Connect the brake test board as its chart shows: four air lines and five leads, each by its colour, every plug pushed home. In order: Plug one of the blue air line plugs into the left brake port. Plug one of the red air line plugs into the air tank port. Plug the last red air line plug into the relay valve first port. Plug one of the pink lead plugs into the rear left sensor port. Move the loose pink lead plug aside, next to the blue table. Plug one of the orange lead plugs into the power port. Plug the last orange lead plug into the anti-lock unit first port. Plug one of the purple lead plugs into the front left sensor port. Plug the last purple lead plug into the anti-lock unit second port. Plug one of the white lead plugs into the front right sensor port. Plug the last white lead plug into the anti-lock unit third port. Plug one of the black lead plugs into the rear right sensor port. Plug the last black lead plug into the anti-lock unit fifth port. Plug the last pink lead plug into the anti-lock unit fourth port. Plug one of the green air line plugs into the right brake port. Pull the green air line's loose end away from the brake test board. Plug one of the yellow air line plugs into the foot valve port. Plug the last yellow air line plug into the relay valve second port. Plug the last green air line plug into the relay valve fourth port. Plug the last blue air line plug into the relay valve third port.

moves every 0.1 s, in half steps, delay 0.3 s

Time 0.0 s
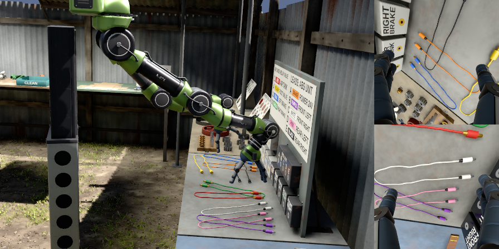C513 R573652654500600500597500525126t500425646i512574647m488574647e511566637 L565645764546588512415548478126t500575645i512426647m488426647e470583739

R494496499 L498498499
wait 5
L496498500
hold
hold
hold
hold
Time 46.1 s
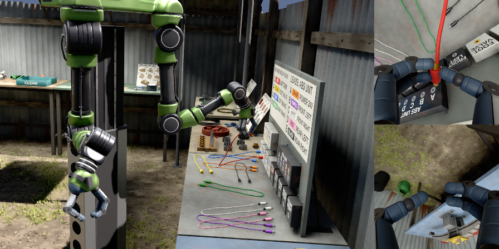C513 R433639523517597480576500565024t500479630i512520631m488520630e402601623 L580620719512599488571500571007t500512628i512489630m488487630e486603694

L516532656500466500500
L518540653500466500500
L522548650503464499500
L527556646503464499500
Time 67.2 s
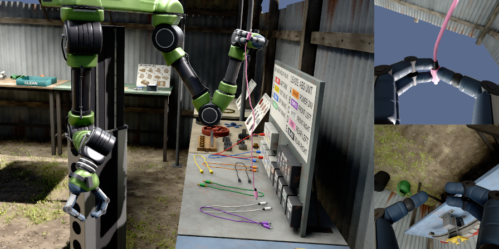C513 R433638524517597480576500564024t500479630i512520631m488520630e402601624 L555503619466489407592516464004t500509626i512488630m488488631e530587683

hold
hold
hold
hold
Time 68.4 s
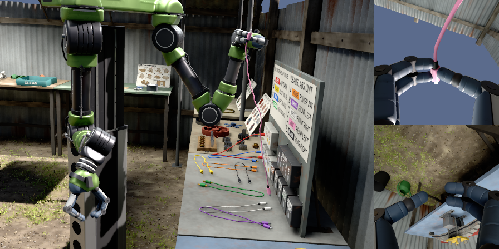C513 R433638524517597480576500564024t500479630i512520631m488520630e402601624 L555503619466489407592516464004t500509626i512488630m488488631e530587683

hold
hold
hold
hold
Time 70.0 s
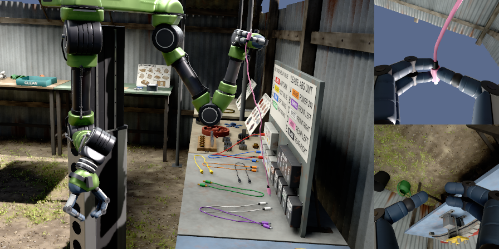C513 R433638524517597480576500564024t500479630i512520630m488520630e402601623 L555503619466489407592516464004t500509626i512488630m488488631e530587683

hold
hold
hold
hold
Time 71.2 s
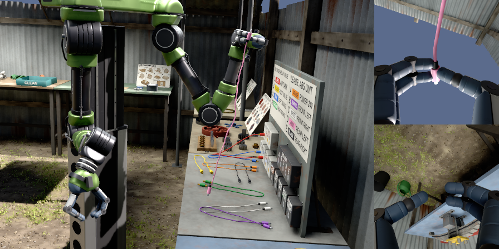C513 R433638524517597480576500564024t500479630i512520630m488520630e402601623 L555503619466489407592516464004t500509626i512488630m488488631e530587683

hold
hold
hold
hold
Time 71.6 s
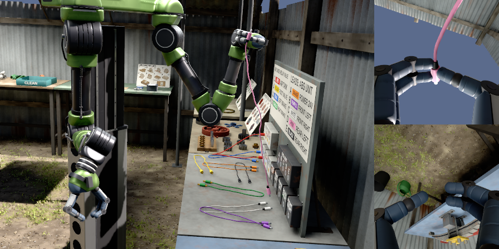C513 R433638524517597480576500564024t500479630i512520631m488520630e402601623 L555503619466489407592516464004t500509626i512488630m488488631e530587683

hold
hold
hold
hold
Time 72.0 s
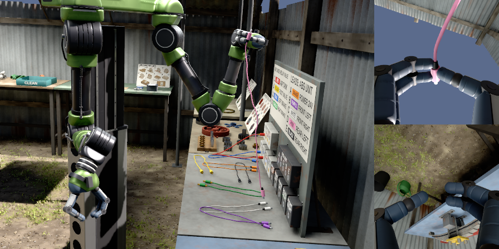C513 R433638524517597480576500564024t500479630i512520630m488520630e402601624 L555503619466489407592516464004t500509626i512488630m488488631e530587683

hold
hold
hold
hold
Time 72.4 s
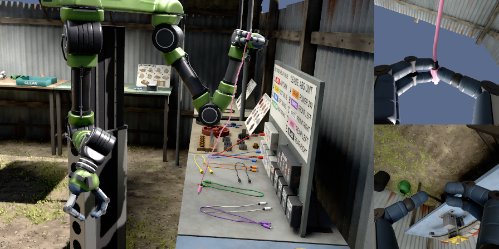C513 R433638524517597480576500564024t500479630i512520631m488520630e402601624 L555503619466489407592516464004t500509626i512488630m488488631e530587683

hold
hold
hold
hold
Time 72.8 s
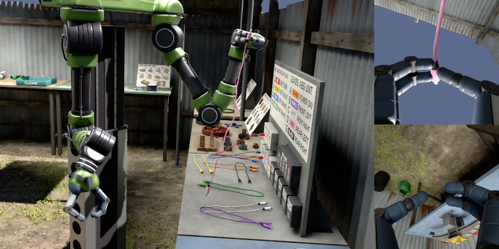C513 R433638524517597480576500564024t500479630i512520630m488520630e402601623 L555503619466489407592516464004t500509626i512488630m488488631e530587683

hold
hold
hold
hold
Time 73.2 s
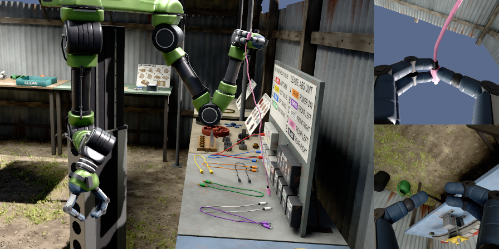C513 R433638524517597480576500564024t500479630i512520630m488520630e402601623 L555503619466489407592516464004t500509626i512488630m488488631e530587683

hold
hold
hold
hold
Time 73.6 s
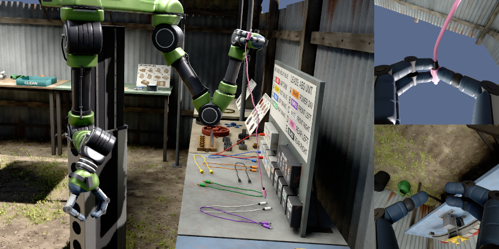C513 R433638524517597480576500564024t500479630i512520631m488520630e402601624 L555503619466489407592516464004t500509626i512488630m488488631e530587683

hold
hold
hold
hold
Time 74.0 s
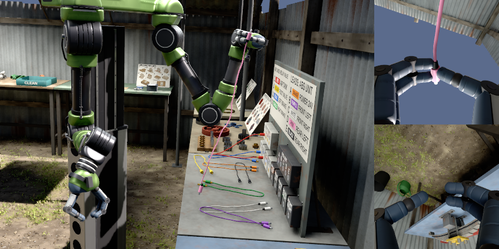C513 R433638524517597480576500564024t500479630i512520631m488520630e402601624 L555503619466489407592516464004t500509626i512488630m488488631e530587683

hold
hold
hold
hold
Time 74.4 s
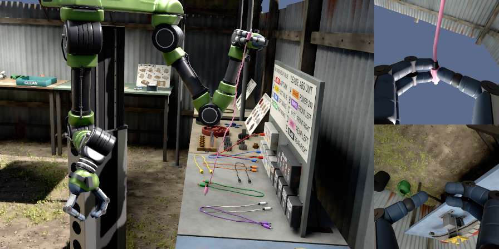C513 R433638524517597480576500564024t500479630i512520631m488520630e402601623 L555503619466489407592516464004t500509626i512488630m488488631e530587683

hold
hold
hold
hold
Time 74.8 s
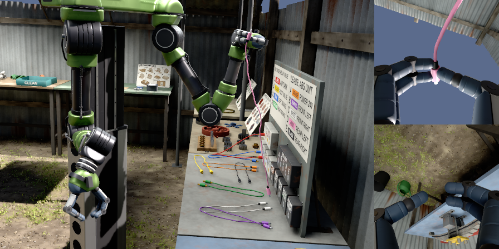C513 R433638524517597480576500564024t500479630i512520630m488520630e402601623 L555503619466489407592516464004t500509626i512488630m488488631e530587683

hold
hold
hold
hold
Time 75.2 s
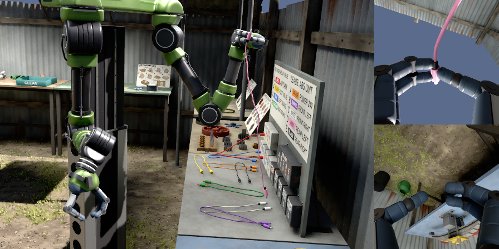C513 R433638524517597480576500564024t500479630i512520631m488520630e402601624 L555503619466489407592516464004t500509626i512488630m488488631e530587683

hold
hold
hold
hold
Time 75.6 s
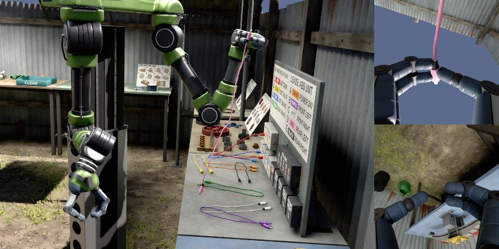C513 R433638524517597480576500564024t500479630i512520631m488520630e402601624 L555503619466489407592516464004t500509626i512488630m488488631e530587683

hold
hold
hold
hold
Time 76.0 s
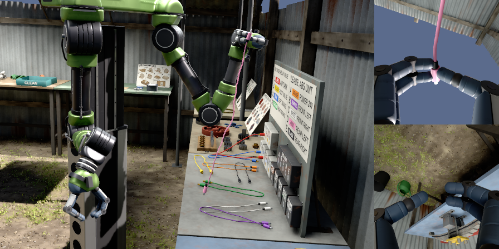C513 R433638524517597480576500564024t500479630i512520630m488520630e402601623 L555503619466489407592516464004t500509626i512488630m488488631e530587683

hold
hold
hold
hold
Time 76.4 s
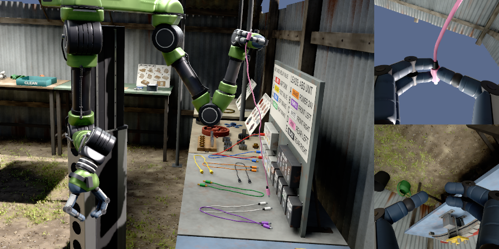C513 R433638524517597480576500564024t500479630i512520631m488520630e402601623 L555503619466489407592516464004t500509626i512488630m488488631e530587683

hold
hold
hold
hold
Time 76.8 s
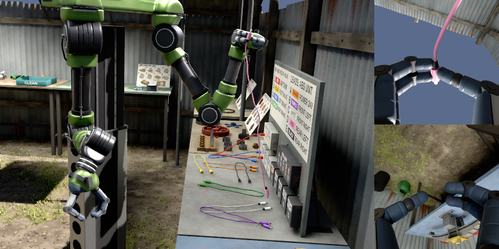C513 R433638524517597480576500564024t500479630i512520631m488520630e402601624 L555503619466489407592516464004t500509626i512488630m488488631e530587683

hold
hold
hold
hold
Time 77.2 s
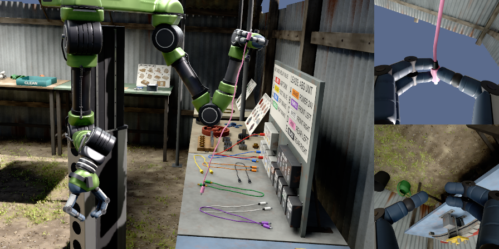C513 R433638524517597480576500564024t500479630i512520631m488520630e402601624 L555503619466489407592516464004t500509626i512488630m488488631e530587683

hold
hold
hold
hold
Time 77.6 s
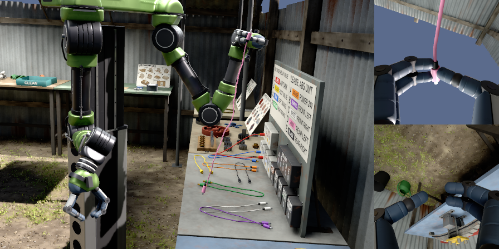C513 R433638524517597480576500564024t500479630i512520631m488520630e402601623 L555503619466489407592516464004t500509626i512488630m488488631e530587683

hold
hold
hold
hold
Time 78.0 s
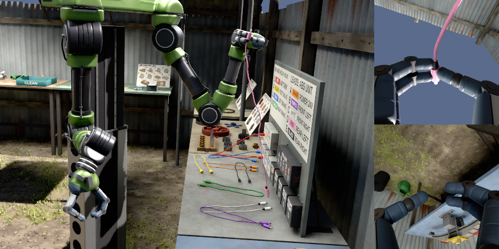C513 R433638524517597480576500564024t500479630i512520630m488520630e402601623 L555503619466489407592516464004t500509626i512488630m488488631e530587683

hold
hold
hold
hold
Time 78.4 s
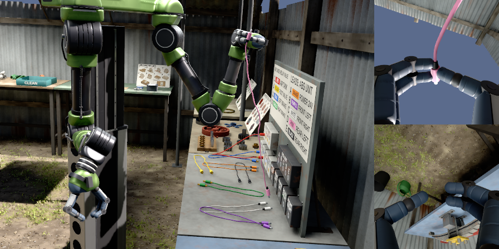C513 R433638524517597480576500564024t500479630i512520630m488520630e402601624 L555503619466489407592516464004t500509626i512488630m488488631e530587683

hold
hold
hold
hold
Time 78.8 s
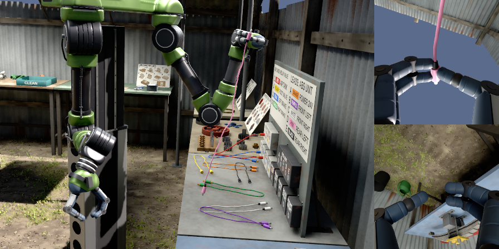C513 R433638524517597480576500564024t500479630i512520630m488520630e402601624 L555503619466489407592516464004t500509626i512488630m488488631e530587683

hold
hold
hold
hold
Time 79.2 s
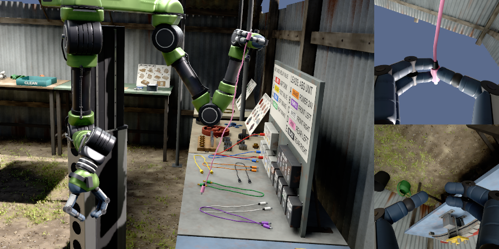C513 R433638524517597480576500564024t500479630i512520631m488520630e402601623 L555503619466489407592516464004t500509626i512488630m488488631e530587683

hold
hold
hold
hold
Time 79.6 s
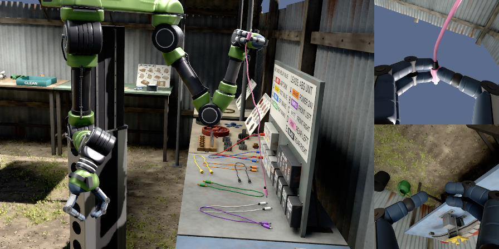C513 R433638524517597480576500564024t500479630i512520630m488520630e402601623 L555503619466489407592516464004t500509626i512488630m488488631e530587683

hold
hold
hold
hold
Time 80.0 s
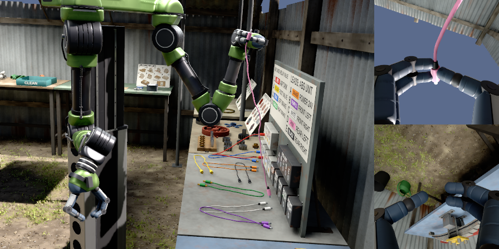C513 R433638524517597480576500564024t500479630i512520631m488520630e402601624 L555503619466489407592516464004t500509626i512488630m488488631e530587683

hold
hold
hold
hold
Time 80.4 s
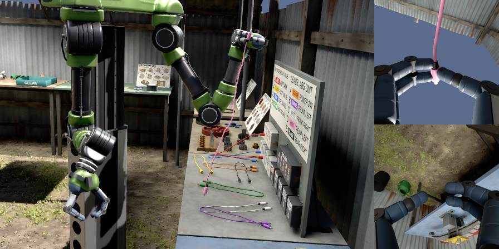C513 R433638524517597480576500564024t500479630i512520630m488520630e402601624 L555503619466489407592516464004t500509626i512488630m488488631e530587683

hold
hold
hold
hold
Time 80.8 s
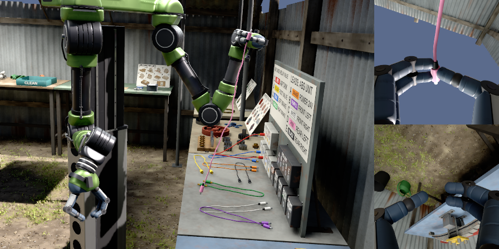C513 R433638524517597480576500564024t500479630i512520630m488520630e402601623 L555503619466489407592516464004t500509626i512488630m488488631e530587683

hold
hold
hold
hold
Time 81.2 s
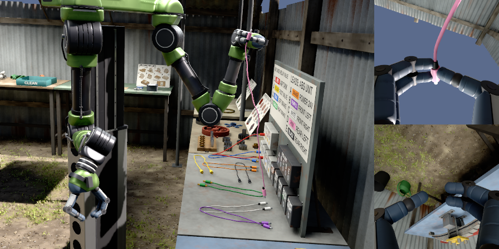C513 R433638524517597480576500564024t500479630i512520630m488520630e402601623 L555503619466489407592516464004t500509626i512488630m488488631e530587683

hold
hold
hold
hold
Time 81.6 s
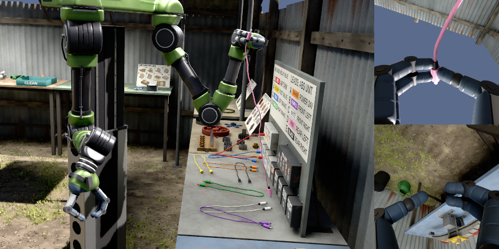C513 R433638524517597480576500564024t500479630i512520631m488520630e402601624 L555503619466489407592516464004t500509626i512488630m488488631e530587683

hold
hold
hold
hold
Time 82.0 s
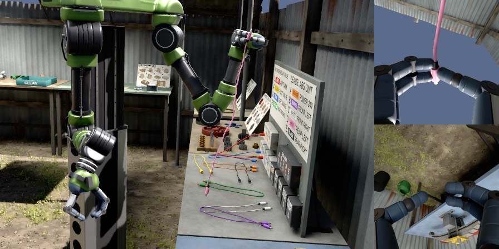C513 R433638524517597480576500564024t500479630i512520631m488520630e402601624 L555503619466489407592516464004t500509626i512488630m488488631e530587683

hold
hold
hold
hold
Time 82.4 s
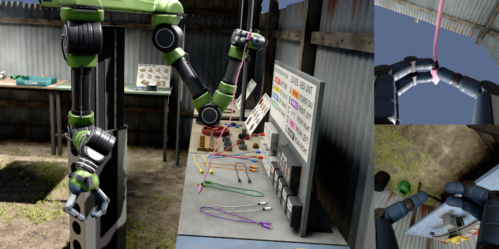C513 R433638524517597480576500564024t500479630i512520631m488520630e402601623 L555503619466489407592516464004t500509626i512488630m488488631e530587683

hold
hold
hold
hold
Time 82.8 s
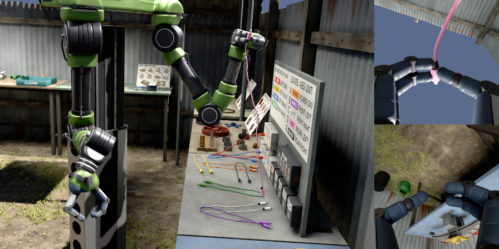C513 R433638524517597480576500564024t500479630i512520630m488520630e402601623 L555503619466489407592516464004t500509626i512488630m488488631e530587683

hold
hold
hold
hold
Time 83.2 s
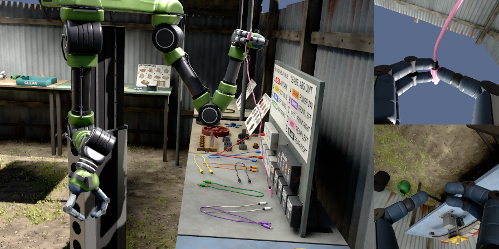C513 R433638524517597480576500564024t500479630i512520630m488520630e402601624 L555503619466489407592516464004t500509626i512488630m488488631e530587683

hold
hold
hold
hold
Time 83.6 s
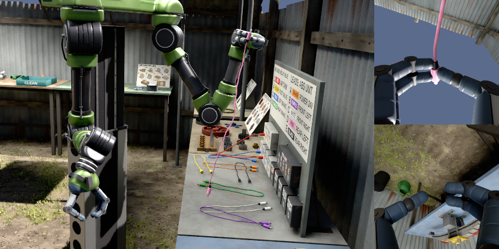C513 R433638524517597480576500564024t500479630i512520630m488520630e402601624 L555503619466489407592516464004t500509626i512488630m488488631e530587683

hold
hold
hold
hold
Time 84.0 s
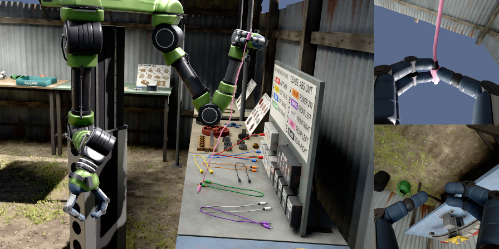C513 R433638524517597480576500564024t500479630i512520630m488520630e402601624 L555503619466489407592516464004t500509626i512488630m488488631e530587683

hold
hold
hold
hold
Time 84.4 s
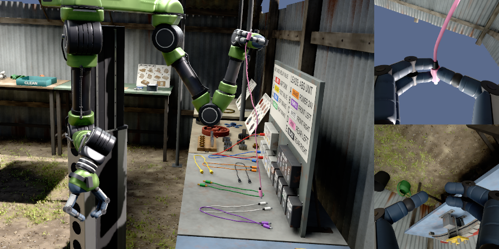C513 R433638524517597480576500564024t500479630i512520630m488520630e402601623 L555503619466489407592516464004t500509626i512488630m488488631e530587683

hold
hold
hold
hold
